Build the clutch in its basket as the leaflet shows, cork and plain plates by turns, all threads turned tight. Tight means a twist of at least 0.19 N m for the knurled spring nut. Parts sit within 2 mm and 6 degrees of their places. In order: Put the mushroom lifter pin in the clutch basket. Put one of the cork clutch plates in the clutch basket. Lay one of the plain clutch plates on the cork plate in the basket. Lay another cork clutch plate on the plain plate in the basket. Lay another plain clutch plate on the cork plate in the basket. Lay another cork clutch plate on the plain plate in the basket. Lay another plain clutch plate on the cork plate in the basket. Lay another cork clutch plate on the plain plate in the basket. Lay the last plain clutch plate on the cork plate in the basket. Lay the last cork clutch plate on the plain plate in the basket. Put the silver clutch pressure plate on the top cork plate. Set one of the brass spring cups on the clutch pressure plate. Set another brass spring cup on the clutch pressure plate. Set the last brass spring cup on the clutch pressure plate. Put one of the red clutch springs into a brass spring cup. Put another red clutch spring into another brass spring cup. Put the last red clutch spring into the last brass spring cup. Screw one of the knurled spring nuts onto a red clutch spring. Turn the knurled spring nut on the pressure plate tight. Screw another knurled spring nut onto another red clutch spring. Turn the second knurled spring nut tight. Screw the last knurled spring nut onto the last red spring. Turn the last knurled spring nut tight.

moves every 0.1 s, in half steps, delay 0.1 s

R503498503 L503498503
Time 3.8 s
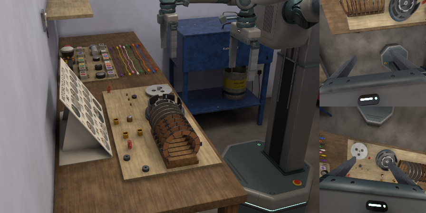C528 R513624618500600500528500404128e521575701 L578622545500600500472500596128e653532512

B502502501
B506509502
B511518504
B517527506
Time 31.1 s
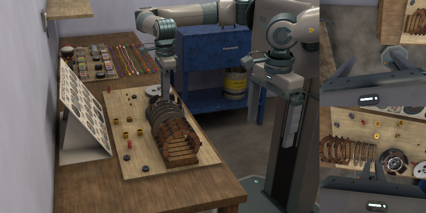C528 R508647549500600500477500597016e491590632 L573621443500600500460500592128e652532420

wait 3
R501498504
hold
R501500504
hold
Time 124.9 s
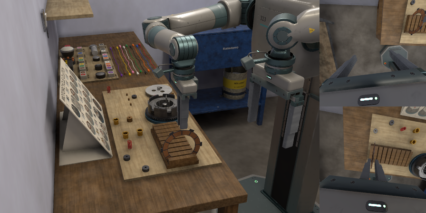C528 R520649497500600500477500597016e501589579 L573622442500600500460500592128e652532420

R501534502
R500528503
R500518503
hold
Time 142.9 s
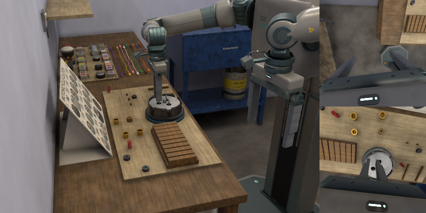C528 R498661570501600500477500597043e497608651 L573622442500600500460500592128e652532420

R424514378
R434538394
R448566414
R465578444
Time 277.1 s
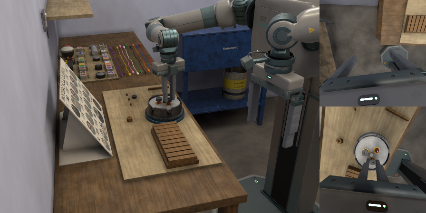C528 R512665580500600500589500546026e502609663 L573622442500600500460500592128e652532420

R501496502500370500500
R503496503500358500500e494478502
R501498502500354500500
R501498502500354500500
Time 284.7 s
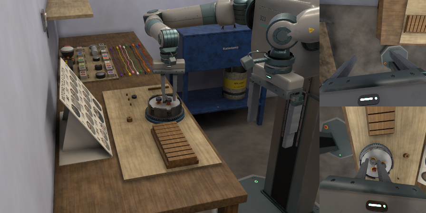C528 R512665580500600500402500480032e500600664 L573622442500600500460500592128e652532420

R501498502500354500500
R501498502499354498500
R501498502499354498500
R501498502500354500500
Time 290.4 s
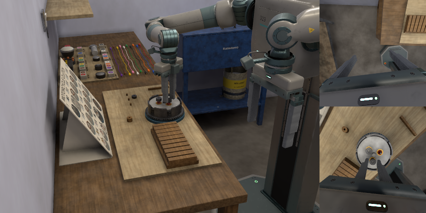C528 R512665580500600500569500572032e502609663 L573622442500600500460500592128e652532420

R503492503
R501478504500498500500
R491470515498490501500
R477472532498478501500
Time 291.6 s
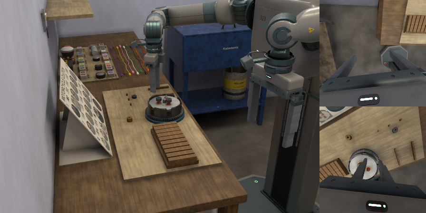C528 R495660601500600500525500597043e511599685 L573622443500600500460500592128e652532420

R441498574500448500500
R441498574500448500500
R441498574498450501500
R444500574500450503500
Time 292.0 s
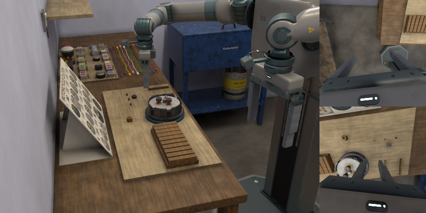C528 R486660613500600500496500600043e516596693 L573621443500600500460500592128e652532420

R444506574501450502500
R443516572501448502500
R446538567500452500500
R454564558500460500500
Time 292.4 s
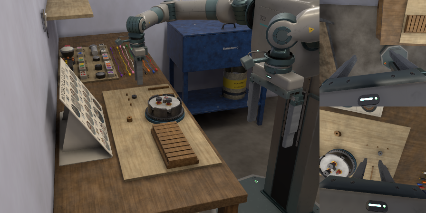C528 R476663625500600500468500595043e520595698 L573621443500600500460500592128e652532420

R468576544501472502500
R482568525501482502500
R493546511
R500524503
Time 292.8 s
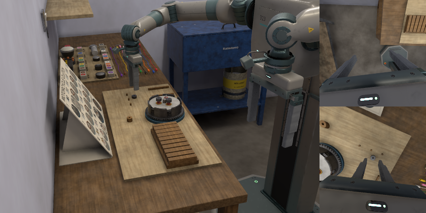C528 R472674631500600500456500590043e522598699 L573621443500600500460500592128e652532420

hold
hold
hold
hold
R502506499
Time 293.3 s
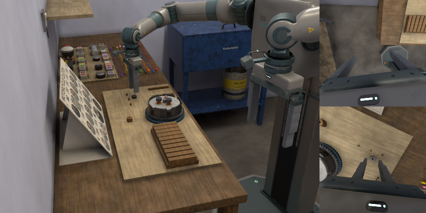C528 R472676631500600500455500590043e522598699 L573621443500600500460500592128e652532420

R500516497e496502495
R500530497e495506494
R499536498
R500538500
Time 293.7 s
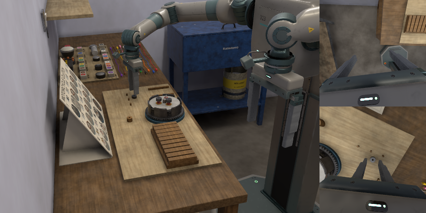C528 R472680630500600500455500590043e521599698 L573622443500600500460500592128e652532420

R501532502
R503522500498500501500
hold
hold
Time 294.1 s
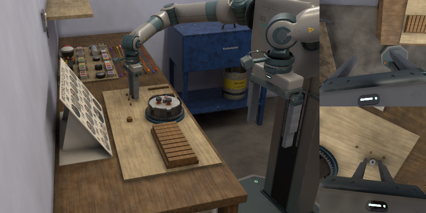C528 R471684630500600500456500590043e521601698 L573621443500600500460500592128e652532420

hold
hold
R501498502500500500460
R501498502500500500460
R501498502500500500471
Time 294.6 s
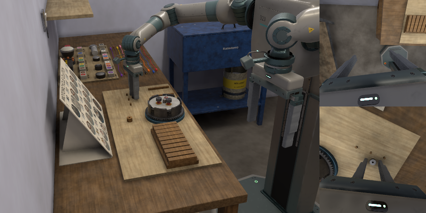C528 R471684630500600500455500590023e521601698 L573621443500600500460500592128e652532420

hold
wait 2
R503486500
R503470500
R502440499
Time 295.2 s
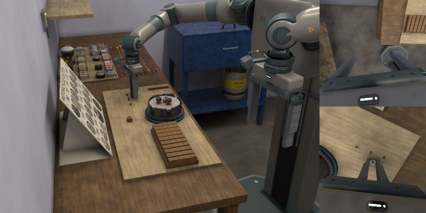C528 R472683630500600500455500590023e521600698 L573621443500600500460500592128e652532420

R503414497500498500500
R512392490500490500500
R523384481500480500500
R536404468502468499500
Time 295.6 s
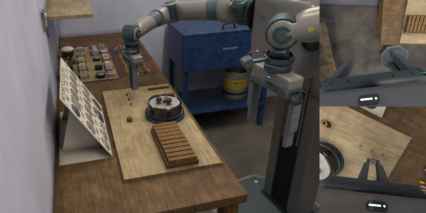C528 R473668629499600500452500587023e522595699 L573621443500600500460500592128e652532420

R541432459502460499500
R549464452502454499500
R549484450500452500500
R551494451500452500500
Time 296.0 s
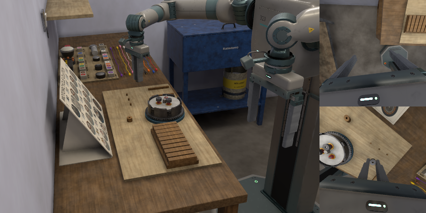C528 R480659622499600500432499573023e519594697 L573622443500600500460500592128e652532420

R551496451499452498500e481504477
R551498451499452498500e480502475
R551498451499452498500
R551500451500452500500
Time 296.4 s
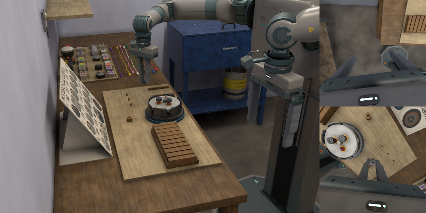C528 R488659614500600500415500552023e517594694 L573621443500600500460500592128e652531420

R551498451500454500500
R551498451500454500500
R552498453500454500500
R551498451500452500500
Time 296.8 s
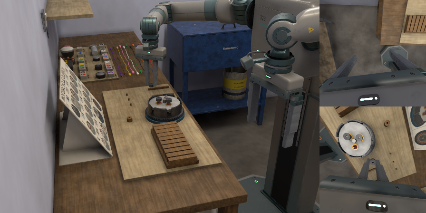C528 R496659606499600500404499528023e513596689 L573622443500600500460500592128e652531420

R551498451500452500500
R551498451500452500500
R549498452499452498500
R547500457499456498500
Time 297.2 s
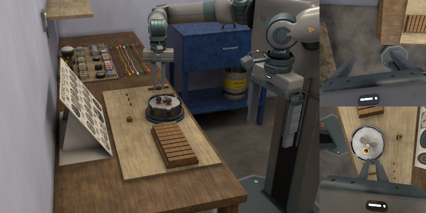C528 R504659597499600500400499501023e509598682 L573622443500600500460500592128e652531420

R542500460499460498500
R533506471500470500500
R522510480500480500500
R512510490
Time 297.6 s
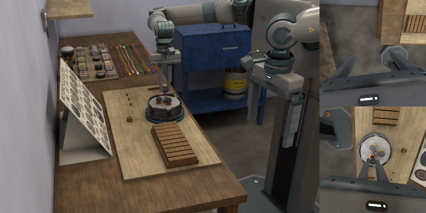C528 R509660592500600500402500482023e506600676 L573622442500600500460500592128e652531420

hold
hold
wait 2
R501500502
R501504502
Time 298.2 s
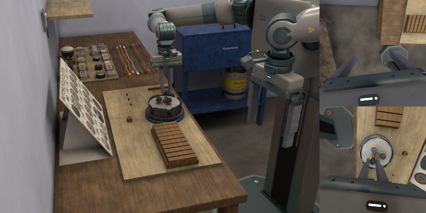C528 R510661591500600500402500480023e506601676 L573622443500600500460500592128e652531420

R501506502e499498498
R501510502
R501510502
R501510502
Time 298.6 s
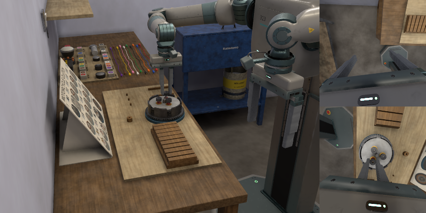C528 R510663591500600500402500480023e506601676 L573622443500600500460500592128e652532420

R501510502
R501512502
R501512502500498500500
hold
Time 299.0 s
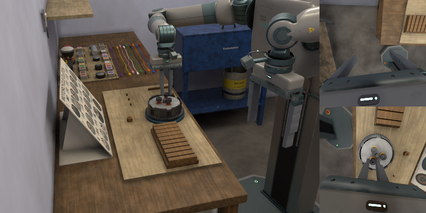C528 R510664591500600500402500480023e506602676 L573621443500600500460500592128e652532420

R501498502500500500500
hold
hold
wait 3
R503498500500540500500
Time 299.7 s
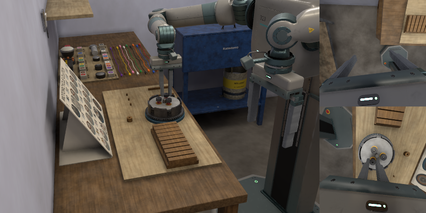C528 R510664591500600500402500480023e506602676 L573622443500600500460500592128e652532420

R503498500500582500500
R503498500500614500500
R503498500500626500500
R503498500500628500500
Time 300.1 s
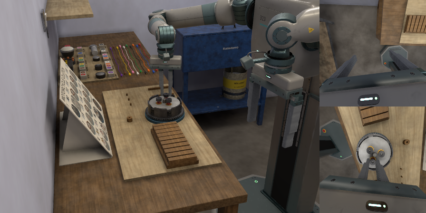C528 R510664591500600500405500531023e506604676 L573621443500600500460500592128e652532420

R503498500500630500500e500510497
R503498500500630500500
R503498500500632500500
R501498502500632500500
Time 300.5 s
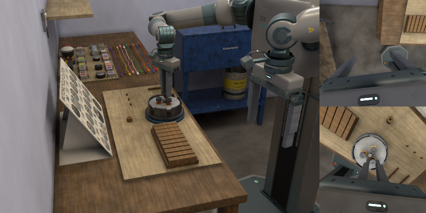C528 R510664591500600500451500587023e506605675 L573622443500600500460500592128e652532420

R501498502500630500500
R501498502500630500500e502510496
R501498502500630500500
R501498502500630500500
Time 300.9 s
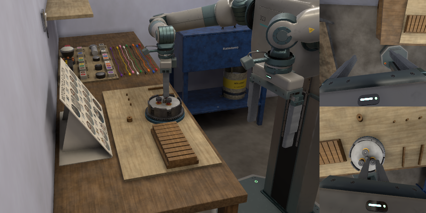C528 R510664591500600500522500598023e507608675 L573621443500600500460500592128e652532420

R501498502500630500500
R501498502500630500500
R501498502501624502500e500512497
R501498502501590502500
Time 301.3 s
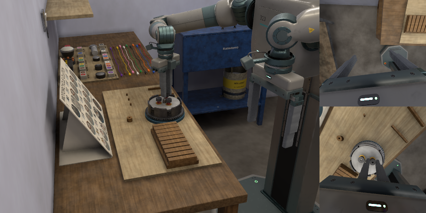C528 R510664591500600500581500558023e508610675 L573622443500600500460500592128e652532420

R501498502500550500500
hold
hold
hold
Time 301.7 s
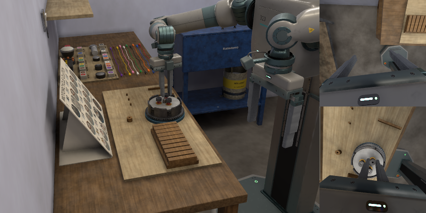C528 R510664591500600500592500539023e508610675 L573622443500600500460500592128e652532420

hold
R503500503500454500510
R503502503501410502509
R503502503501372502500
R501500502500358500500
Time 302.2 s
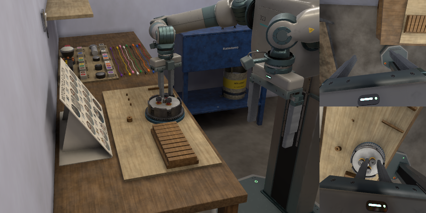C528 R510665591500600500578500563032e507610675 L573621443500600500460500592128e652532420

R501498502500354500500e495480504
R501498502500354500500
R503500500500354500500
R503498500500354500500
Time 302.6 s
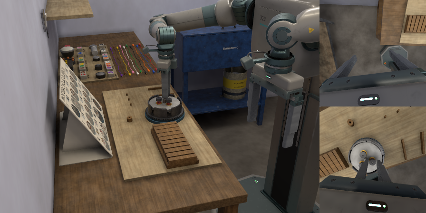C528 R510665591499600500507500600032e507607675 L573622443500600500460500592128e652532420

R501500502500354500500
R501498502500354500500e497482503
R501498502500354500500
R501498502500354500500
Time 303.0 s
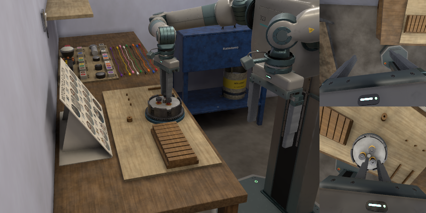C528 R510665591499600500432499573032e506604676 L573621443500600500460500592128e652531420

R501498502502354499500
R501498502500354500500
R501498502500354500500
R501500502500354500500e497484503
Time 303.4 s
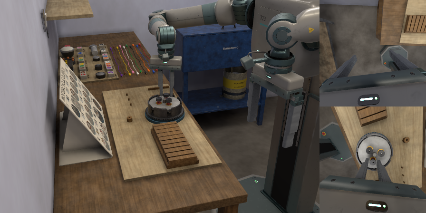C528 R510665591499600500400499499032e506603676 L573622443500600500460500592128e652531420

R501498502500356500500
R501498502500356500500
R501498502500354500500
R501498502501354502500
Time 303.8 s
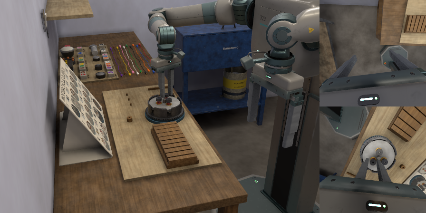C528 R510665591500600500432499427032e506600676 L573622443500600500460500592128e652531420

R501498502501354502500e495486494
R503500500503354500500
R503498500502354499500
R503498500502354499500
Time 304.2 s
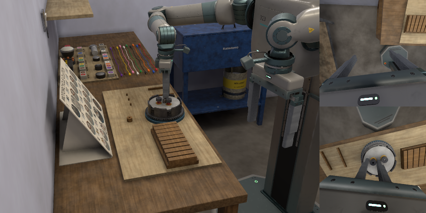C528 R510665591499600500508500400032e505598676 L573622443500600500460500592128e652532420

R501498502500354500500e497484500
R501500502500354500500
R501500502500354500500
R501498502500370500500
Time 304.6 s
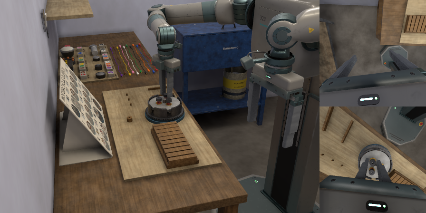C528 R510665591500600500579500438032e505596676 L573622443500600500460500592128e652532420

R501498502500446500500
R501498502500534500468
R501498502500604500500e500508497
R501500502500636500500
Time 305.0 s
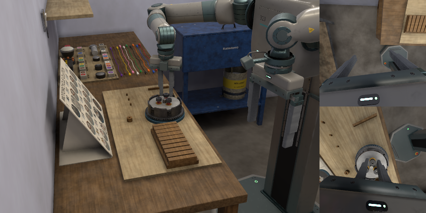C528 R510665591500600500591500459023e505596676 L573622443500600500460500592128e652532420

R501500502500644500500
R501500502500646500500
R501500502500648500500e500510497
R501500502498648501500
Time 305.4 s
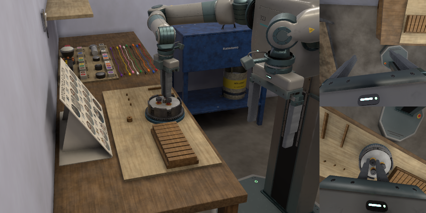C528 R510665591500600500534500406023e505598676 L573622442500600500460500592128e652531420

R501500502498648501500
R501500502498646501500
R501500502500646500500
R501500504500646500500e502510499
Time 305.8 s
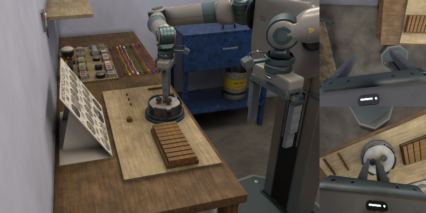C528 R510665591500600500454500411023e505600676 L573622442500600500460500592128e652532420

R501500504498646501500
R501500504498648501500
R501500504498648501500
R503500503498648501500
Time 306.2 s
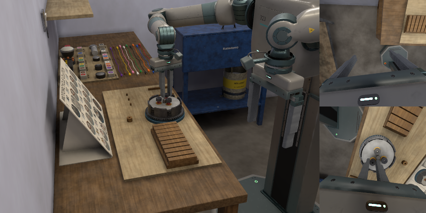C528 R510665591500600500403500474023e506602676 L573622442500600500460500592128e652531420

R503500503500646500500e502512499
R504500505500646500500
R504500505500646500500
R504500505500646500500
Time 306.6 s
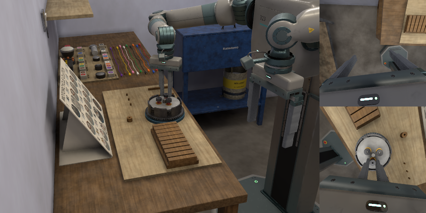C528 R509665591500600500416500553023e506604676 L573622442500600500460500592128e652531420

R504500505500646500500
R505500503500646500500e501512494
R505500503500648500500
R505500503500648500500
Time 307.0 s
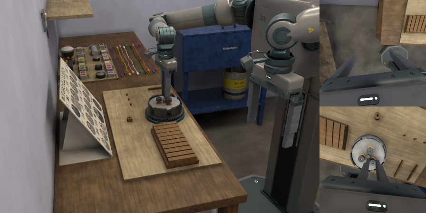C528 R509665591499600500482500598023e507607676 L573622442500600500460500592128e652532420

R505500503499646498500
R504500502499646498500
R504500502499646498500
R504500502497640500500e504514499
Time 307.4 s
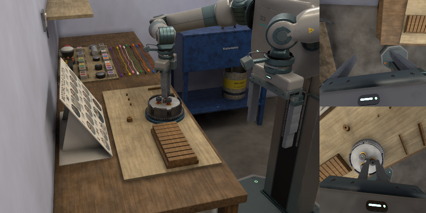C528 R509665591499600500560500580023e508610675 L573622442500600500460500592128e652532420

R504500502498600501500
R504500502500556500500
hold
hold
